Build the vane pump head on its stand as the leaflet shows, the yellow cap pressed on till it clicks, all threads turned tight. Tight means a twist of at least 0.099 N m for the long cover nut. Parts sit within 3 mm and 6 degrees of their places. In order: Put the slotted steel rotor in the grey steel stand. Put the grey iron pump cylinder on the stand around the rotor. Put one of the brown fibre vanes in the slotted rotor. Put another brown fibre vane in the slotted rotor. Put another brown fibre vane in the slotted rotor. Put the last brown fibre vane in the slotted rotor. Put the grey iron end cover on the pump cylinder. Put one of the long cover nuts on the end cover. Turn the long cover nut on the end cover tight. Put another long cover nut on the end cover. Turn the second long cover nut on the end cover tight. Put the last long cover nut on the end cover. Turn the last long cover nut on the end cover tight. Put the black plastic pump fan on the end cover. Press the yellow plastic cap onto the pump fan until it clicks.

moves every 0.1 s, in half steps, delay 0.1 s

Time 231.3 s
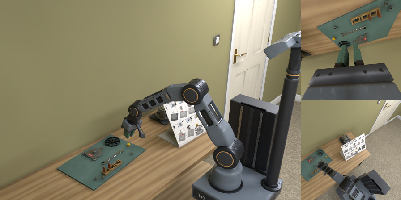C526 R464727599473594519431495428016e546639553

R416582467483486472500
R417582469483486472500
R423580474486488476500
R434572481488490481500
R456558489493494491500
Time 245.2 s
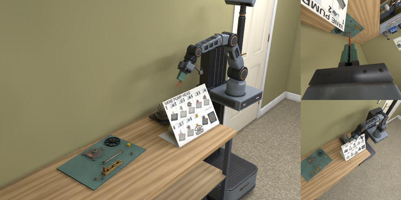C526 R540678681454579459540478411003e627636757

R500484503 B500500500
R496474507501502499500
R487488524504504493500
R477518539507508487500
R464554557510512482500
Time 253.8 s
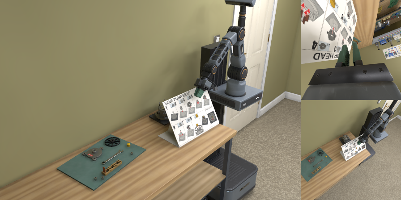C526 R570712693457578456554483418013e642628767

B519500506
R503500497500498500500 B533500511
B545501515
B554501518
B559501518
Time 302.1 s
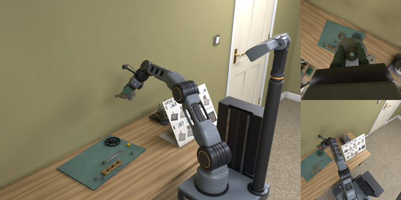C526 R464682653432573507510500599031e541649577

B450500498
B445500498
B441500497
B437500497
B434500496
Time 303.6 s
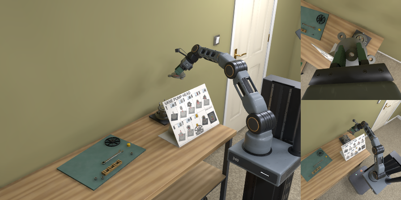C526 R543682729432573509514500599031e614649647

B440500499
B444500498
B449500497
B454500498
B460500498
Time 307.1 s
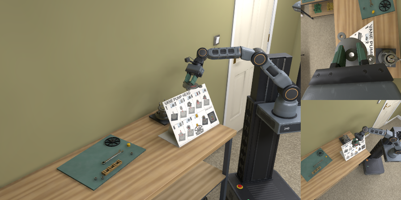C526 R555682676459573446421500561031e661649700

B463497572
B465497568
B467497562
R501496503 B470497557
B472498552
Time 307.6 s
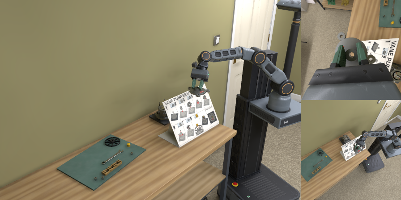C526 R564682655474573437408500539031e660649706

B475498545
R500496503 B479498540
B482498535
B485499528
R500496503 B489499521
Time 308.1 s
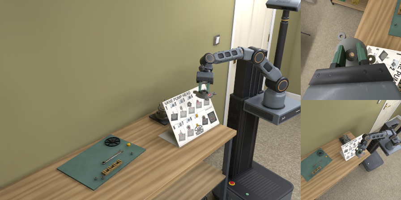C526 R572682643484573434403500523031e658649709

B493499514
R501496501 B496499509
B496499504
B489499503
B478499502
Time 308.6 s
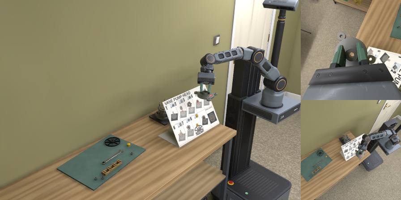C526 R573682641487573433402500519031e656649711

B465499498
B455500492
B447500492
B441500493
B436501494
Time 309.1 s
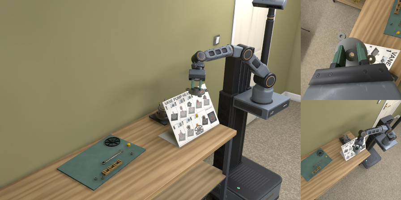C526 R561682657488573433402500518031e645649725

B435501494
B436501495
B440501497
B446501497
B454501498
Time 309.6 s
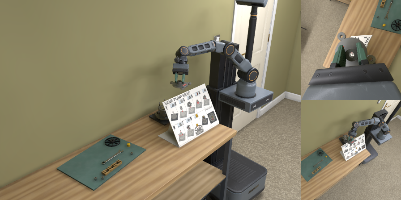C526 R539682684488573433402500518031e623649751

B464501498
B476501499
R504496499500502500500 B488501500
hold
hold
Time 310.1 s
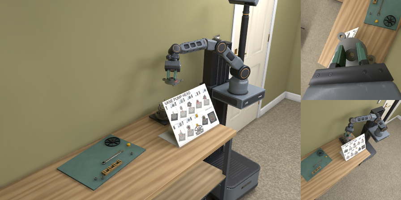C526 R529682696487573433402500520031e613649765

hold
hold
hold
hold
hold
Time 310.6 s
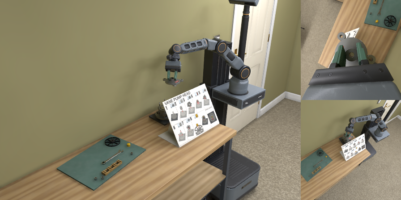C526 R530682695487573433402500520031e613649765

hold
R501482504 B500500500
R502470510500502500500
R503480525500504500500
R505504544500506500500
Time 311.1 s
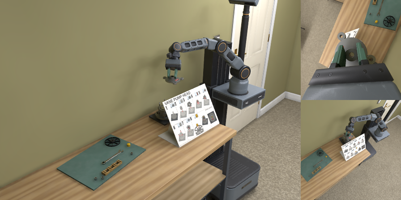C526 R530679696486573433402500520031e613648765

R504536565500510500500
R505562583500512500500
R507580593500514500500
R507582599500514500500
R507582599501516499500
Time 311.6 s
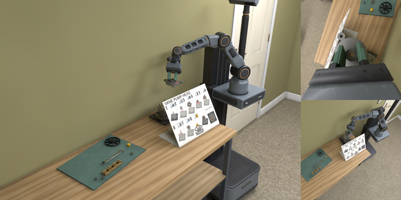C526 R531694716479573435405500531031e620640773

R507582599501516499500
R507584596501514499500
R508584595500514500500
R507582585500514500500
R505576572501512499500
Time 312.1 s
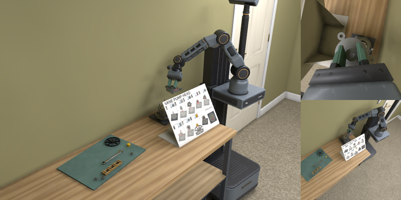C526 R533717742470573438410500544031e621638782

R503562542
R502544518
R501522504
hold
hold
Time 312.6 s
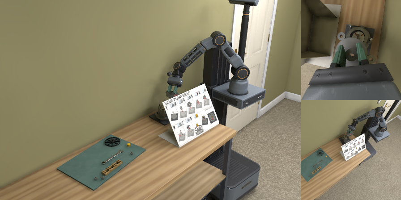C526 R533730750468574440412500547031e616641785

R503494500
hold
hold
hold
R484498487499500501500
R466498472499498501500
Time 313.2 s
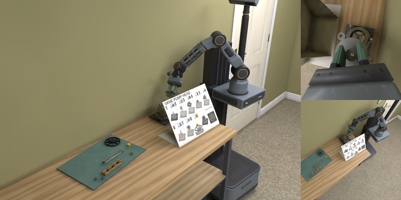C526 R532730749468573440412500547031e615642784

R448500458
R441500454499496501500
R454506464
R471516478
R489526492
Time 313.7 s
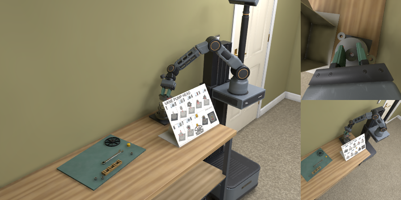C526 R520732739469573439411500545031e607649780

R497530500
R500518503
hold
hold
hold
hold
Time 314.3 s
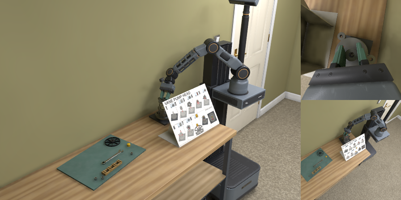C526 R519738739469573439411500545031e604653780

R501500501
R501504501
R501508501
R500508500
R503506500
R503506500
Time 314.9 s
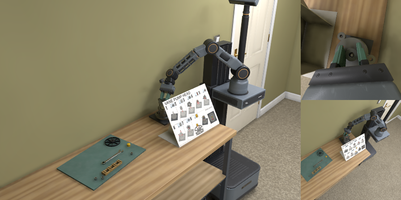C526 R519740739469573439411500545031e603654779

R501510499
R500510500
R500508500
R500508500
R501508499499498499500
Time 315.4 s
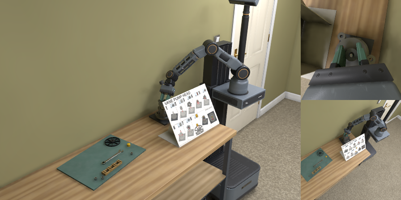C526 R519743739469573439411500545031e602655779

R501508499
R500508500500500500500
R500508500
R501508499
R503510500
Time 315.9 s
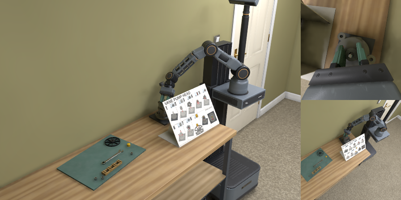C526 R519746739469573439411500545031e601657779

R503508500
R503508500
R500508500
R500508500
R503506500
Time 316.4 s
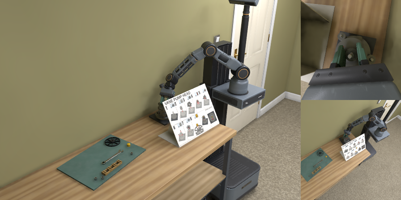C526 R519749739469573439411500545031e600659779

R503502500
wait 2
R501496501500500500500
hold
R500496500
hold
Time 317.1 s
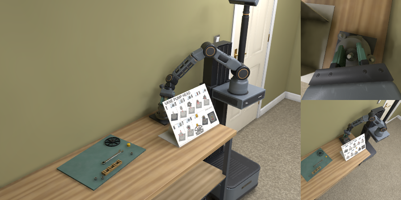C526 R519750739469572438410500545031e599659779

R501496501
hold
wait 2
R500500500500500500511
hold
hold
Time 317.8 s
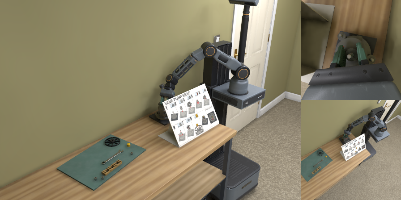C526 R519750739469572438410500544031e599659779

hold
hold
hold
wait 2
R501480499
R500456497501500499500
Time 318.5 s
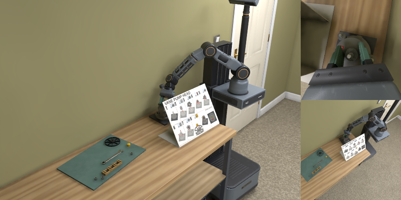C526 R519750739469572438410500545042e599659779

R500430497
R500416500
R509410503
R518408504501498501500
R531406502504492501500
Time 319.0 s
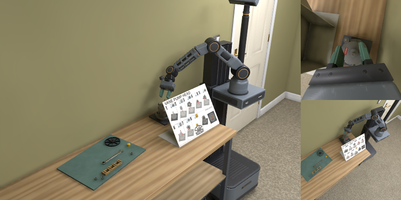C526 R520731739470573439410500545042e607650780

R541410501510484501500
R547424495517472503500
R549442487521460504500
R549464478528450505500
R549480472534440508500
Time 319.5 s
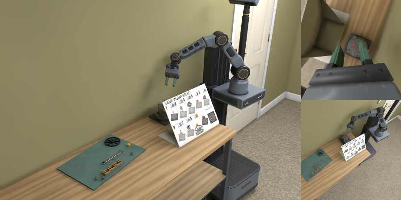C526 R532709737482580443403493521042e620639780

R548488468535434509500
R546490470535432509500
R546492470534434514500
R545492468531434517500
R543492467529434519500
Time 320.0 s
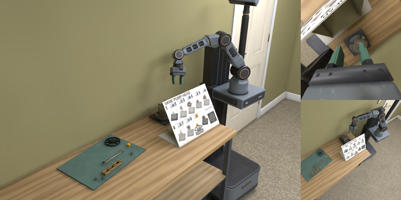C526 R543706730499593464408485464042e622639775

R541490467526434522500
R541490467523436525500
R541488467520436528500
R539488465516438532500
R538488464513438535500
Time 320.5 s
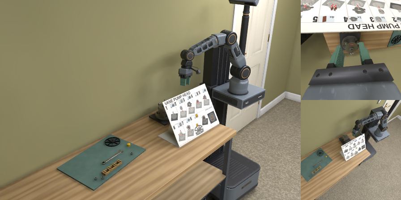C526 R555703721492599486451484415042e630635770

R538488464510436538500
R539486463508436538500
R539486460502436538500
R539486460498436540500
R539488460496436538500
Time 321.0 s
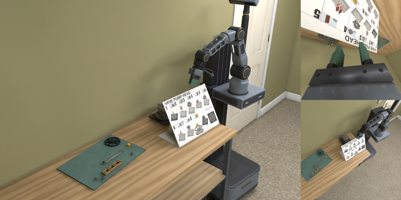C526 R565700711467593481514485402042e644630773

R538494461498438537500
R531518468498450528500
R521542478497466520500
R511552489497482511500
R504546496
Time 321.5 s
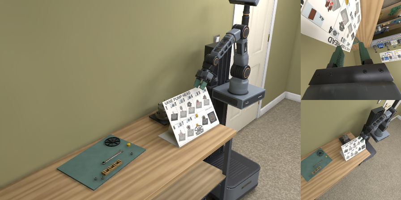C526 R574703702456580459562494422042e651628777

R501528499500498500500
hold
hold
hold
B503500500
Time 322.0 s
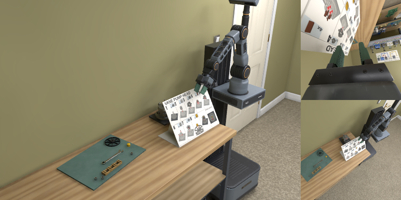C526 R574709702456579457565495424042e649628775

B510500498
B521500495
B533500492
B543500490
B552499488
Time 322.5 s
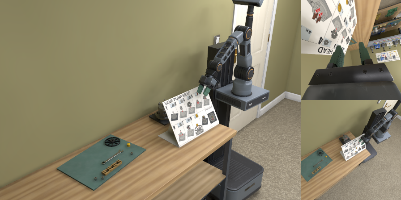C526 R579709695456579458564495423042e654628768

B558499486
B563499486
B566499487
B567499485
B566499486
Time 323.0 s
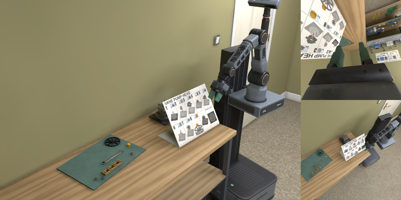C526 R594709673453579460560495420042e672628744

B562499487
B556499488
B549499490
B540500492
B529500495
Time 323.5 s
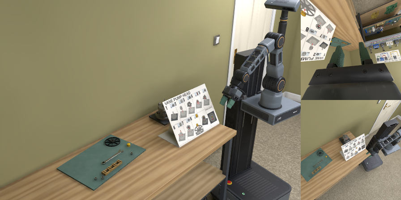C526 R608709650451579463556495417042e691628714

B518500496
hold
B503500495
B505500488
B510500479
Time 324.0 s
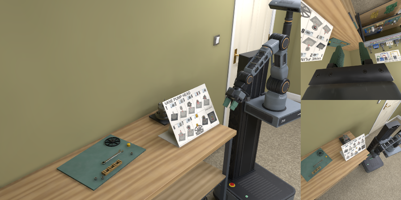C526 R609709648451579464554495416042e693628710

R501500498 B514500471
B518499463
B521499456
R500500500 B524499450
B528498445
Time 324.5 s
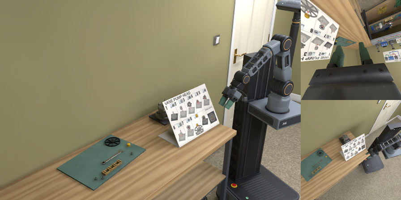C526 R603709652447579470543495410042e694628704

B531498438
B533498434
B536498429
B538497424
B539497421
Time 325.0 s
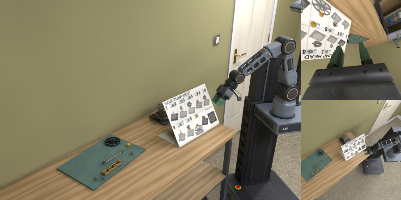C526 R592709664440579486516495401042e694628688

B540497420
R500500502 B541497419
B541496417
R498500500500502500500 B541496417
R498500502 B541496419
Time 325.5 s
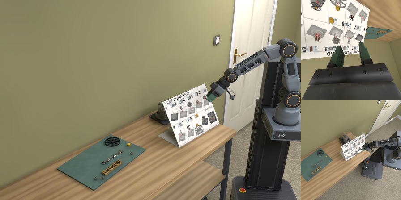C526 R585709679439579504488495401042e690628675

B541497422
B539497423
B537497425
B535497429
B533497435
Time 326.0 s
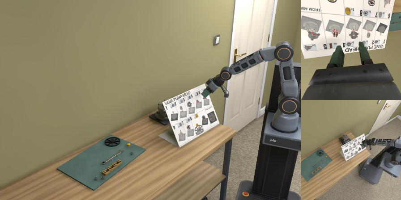C526 R582709696443579522459495409042e681628661

R499500498 B531498440
B528498446
B524498452
B520498458
B517499466
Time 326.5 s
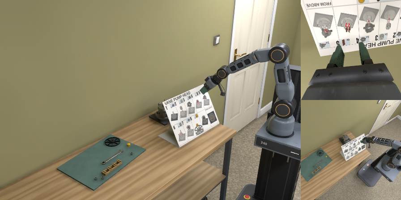C526 R583709708449579533441495420042e672628652

R500500500 B514499474
R499500498500498500500 B510499480
B505499487
B503499494
B506499497
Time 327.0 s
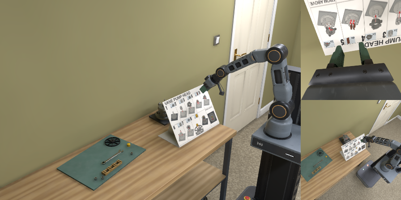C526 R584709712451579536436495424042e668628649

R499500498 B514499498
B523499500
B532499504
B540500506
B548500507
